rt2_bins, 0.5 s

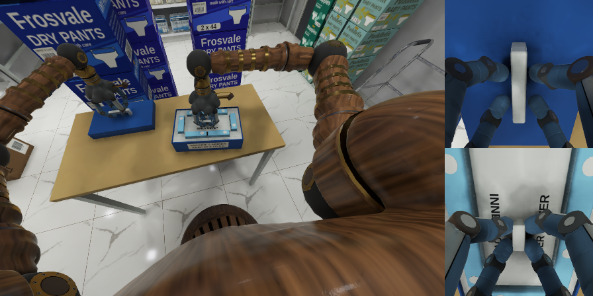R 573 -127 106, 1 -1 -100, -47 88 -1, 23, tips 0 -21 179, 22 0 178, 0 21 179, -21 -1 179. L 830 286 79, 0 0 -100, -81 -58 0, 42, tips 0 31 179, 31 0 179, 0 -30 179, -31 0 179. Base. Camera 100 -24 667, 47 -18 -87, -36 -93 0

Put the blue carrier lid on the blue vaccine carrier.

0 128 128 128 128 128 128 216 128 121 130 136 130 131 130 138 131 120 125 130 128 128 128 128 128 128 237 128 121 128 122 128 128 128 135 128 136 128 128 128 128 128
